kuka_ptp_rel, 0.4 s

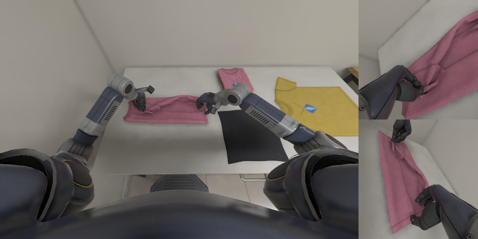R joints 58 60 -93 101 60 -56 1, 481 -134 851, -1 0 -100, 73 68 0, 35, tips 15 22 124, 21 72 125, 4 72 125, -13 73 121, -28 75 109. L joints 48 46 -69 97 35 -92 31, 488 201 853, -28 -1 -96, -96 0 28, 0, tips 15 -41 125, 21 -47 125, 8 -50 127, -12 -47 121, -27 -49 109. Torso joints 562. Base. Head 0 60. Camera 100 0 1406, 50 0 -87, 0 -100 0

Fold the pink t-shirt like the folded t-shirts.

R: PTP_REL {A1 -4.07, A2 -2.22, A3 1.81, A4 -0.58, A5 -13.78, A6 -3.70, A7 19.31}
R: GRIP(34.9)
L: PTP_REL {A1 0.08, A2 -0.16, A3 -0.14, A4 -0.10, A5 -0.14, A6 0.21, A7 -0.07}
SET_torso({t1 1.4})
